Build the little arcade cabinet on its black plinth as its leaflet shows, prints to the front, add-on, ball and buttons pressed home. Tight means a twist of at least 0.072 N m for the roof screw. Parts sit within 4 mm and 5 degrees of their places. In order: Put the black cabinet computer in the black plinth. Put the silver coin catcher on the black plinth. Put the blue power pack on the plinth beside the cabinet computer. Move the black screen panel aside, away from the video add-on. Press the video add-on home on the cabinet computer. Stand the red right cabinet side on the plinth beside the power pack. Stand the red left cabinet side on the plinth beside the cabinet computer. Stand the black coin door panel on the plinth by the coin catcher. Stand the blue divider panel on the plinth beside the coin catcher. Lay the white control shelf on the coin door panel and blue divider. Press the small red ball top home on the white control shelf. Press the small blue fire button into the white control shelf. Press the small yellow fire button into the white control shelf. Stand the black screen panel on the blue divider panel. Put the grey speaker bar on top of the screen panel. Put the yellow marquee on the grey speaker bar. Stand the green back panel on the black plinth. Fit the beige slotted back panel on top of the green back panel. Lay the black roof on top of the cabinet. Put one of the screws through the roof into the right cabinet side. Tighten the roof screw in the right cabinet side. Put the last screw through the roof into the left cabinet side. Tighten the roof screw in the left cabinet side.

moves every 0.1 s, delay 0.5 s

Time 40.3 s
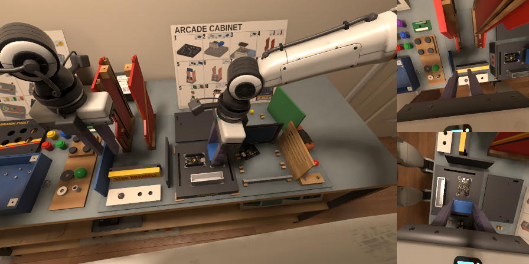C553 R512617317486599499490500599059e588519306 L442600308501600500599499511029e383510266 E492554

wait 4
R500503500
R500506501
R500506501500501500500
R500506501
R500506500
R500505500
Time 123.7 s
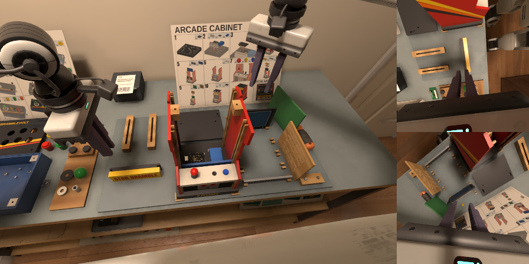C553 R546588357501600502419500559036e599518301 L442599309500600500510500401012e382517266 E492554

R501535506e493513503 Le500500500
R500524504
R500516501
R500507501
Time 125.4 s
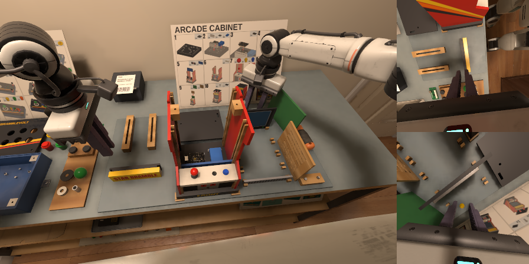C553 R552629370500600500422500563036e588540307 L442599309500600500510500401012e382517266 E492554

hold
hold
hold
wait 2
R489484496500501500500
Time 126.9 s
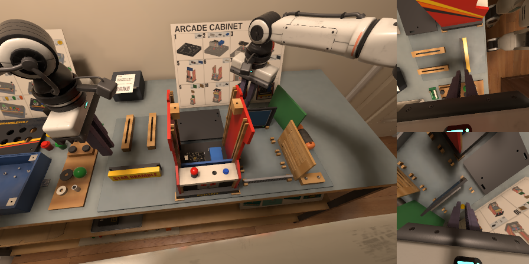C553 R538615365500600501424499565014e586532309 L442599309501600500511500401012e382516266 E492554

R472480463499504500500
R477489456499504500500
R483495452499504500500
R488497450499505500500e504493498
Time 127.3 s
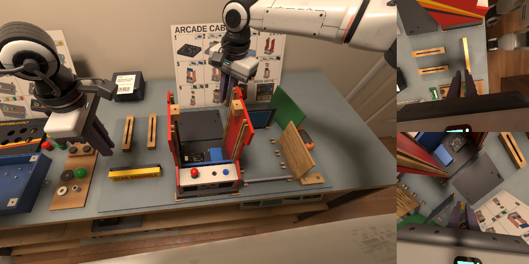C553 R520604357501600501428500569014e579527310 L442600309500600500511500401012e382516266 E492554

R493499448499504500500e507491497
R498502447499504500500e508493497
R504503448499504500500
R507506450499504500500
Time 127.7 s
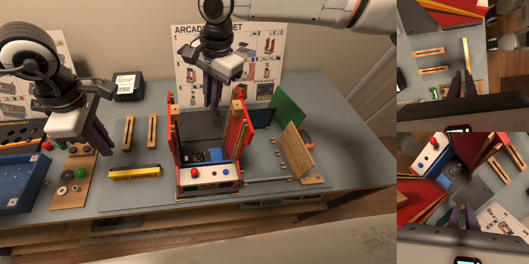C553 R508595341500600501432500573014e576520310 L442599309501600500510500401012e382516266 E492554

R508512457
R508516467499502500500
R507515477
R504510486499501500500
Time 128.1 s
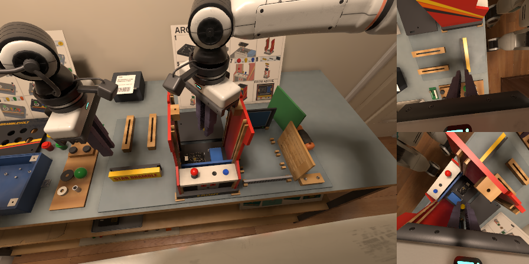C553 R504594318500600501437499577014e579517309 L442600309501600500510500401012e382516266 E492554

R502504493
Re500498500
hold
hold
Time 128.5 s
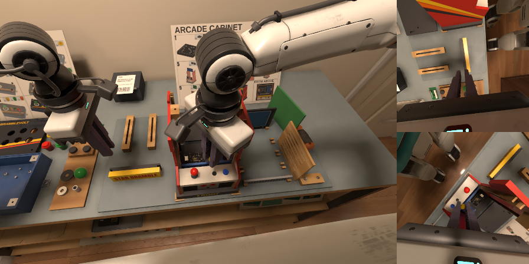C553 R508599299500600501440499580014e581518309 L442599309501600500510500401012e382516266 E492554

R500501500
hold
hold
hold
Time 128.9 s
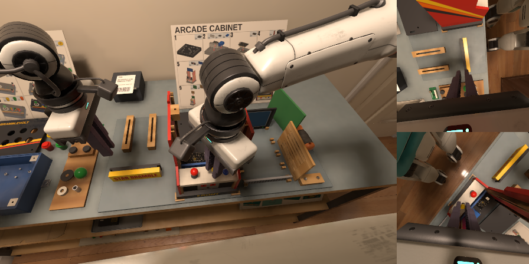C553 R509601295500600500441500581014e581519309 L442600309501600500511500401012e382516266 E492554

hold
R501503501
R501506502
R501508502
R500508501
R500507500
R500506500
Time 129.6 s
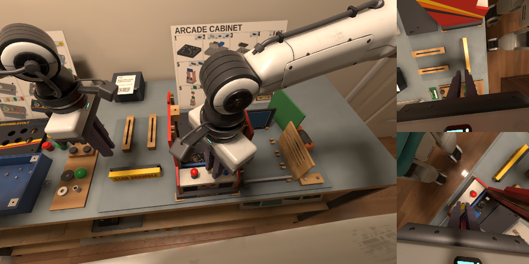C553 R509602295500600500441500581014e581519309 L442600309501600500510500401012e382516266 E492554

R500504500
hold
hold
hold
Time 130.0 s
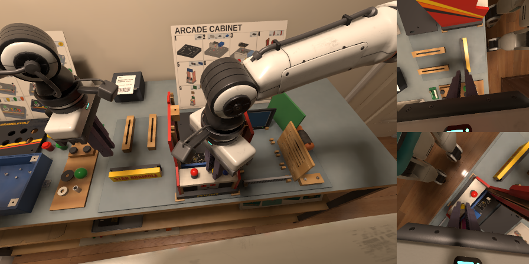C553 R509605296500600500441500581014e581521309 L442600309501600500510500401012e382516266 E492554

R500504500
R500509500
R500510500
R500510500
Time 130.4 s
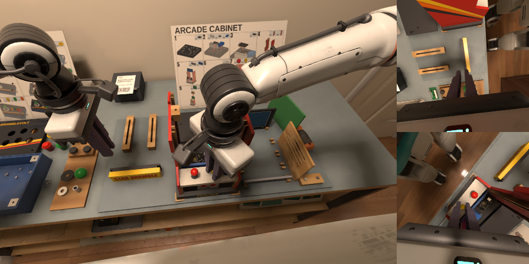C553 R509607296500600500441500581014e581522309 L442600309501600500510500401012e382516266 E492554

R501511500
R501509500
R501505500
R501500500
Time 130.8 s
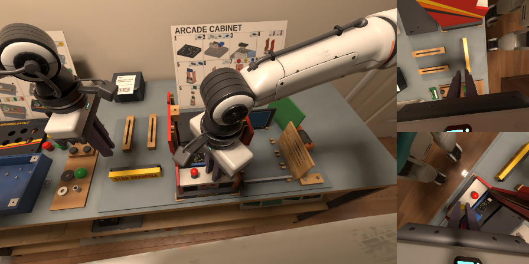C553 R509608296500600501441500581014e581523310 L442600309501600500511500401012e382516266 E492554

R501497500
R500495500
R500495500
hold
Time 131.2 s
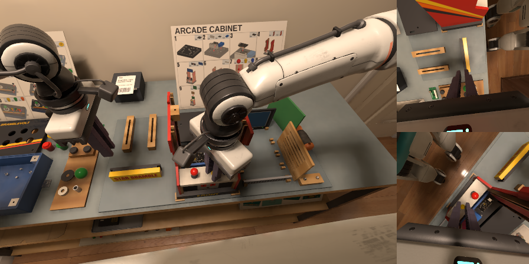C553 R509608296500600501441500581014e581523310 L442600309501600500511500401012e382516266 E492554

hold
hold
R500503500
R500506500500500500510e497499500
